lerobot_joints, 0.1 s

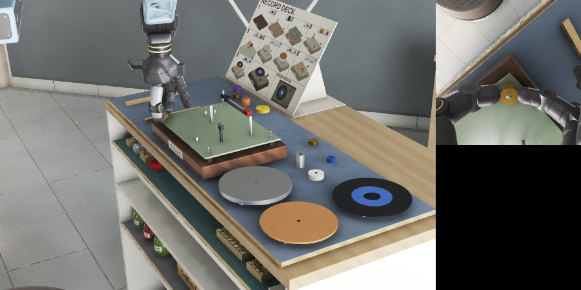R joints 45 85 59 128 -106 62 23, 511 69 75, 0 0 -100, 47 88 0, 20, tips 0 -22 157, 30 97 176, 0 21 159, -30 103 173. Torso joints 755. Base. Camera 291 -1661 795, 19 89 -42, 97 -22 -4
{"j1.pos": 45.3, "j2.pos": 84.9, "j3.pos": 58.5, "j4.pos": 128.0, "j5.pos": -106.3, "j6.pos": 62.3, "j7.pos": 23.4, "grip.pos": 13, "thumb_x.pos": 0.0, "thumb_y.pos": -22.2, "thumb_z.pos": 157.3, "index_x.pos": 30.3, "index_y.pos": 96.6, "index_z.pos": 175.6, "middle_x.pos": 0.0, "middle_y.pos": 21.4, "middle_z.pos": 159.3, "ring_x.pos": -30.3, "ring_y.pos": 103.2, "ring_z.pos": 173.4, "t1.pos": 755.1, "forward.pos": 0.0, "left.pos": 0.0, "turn_left.pos": 0.0}

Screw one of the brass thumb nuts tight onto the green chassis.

{"j1.pos": 45.6, "j2.pos": 84.9, "j3.pos": 58.7, "j4.pos": 128.1, "j5.pos": -106.3, "j6.pos": 62.5, "j7.pos": 21.8, "grip.pos": 14, "thumb_x.pos": 0.0, "thumb_y.pos": -22.6, "thumb_z.pos": 157.1, "index_x.pos": 30.3, "index_y.pos": 96.7, "index_z.pos": 175.7, "middle_x.pos": 0.0, "middle_y.pos": 21.6, "middle_z.pos": 159.0, "ring_x.pos": -30.3, "ring_y.pos": 101.7, "ring_z.pos": 173.6, "t1.pos": 754.1, "forward.pos": 0.0, "left.pos": 0.0, "turn_left.pos": 0.0}
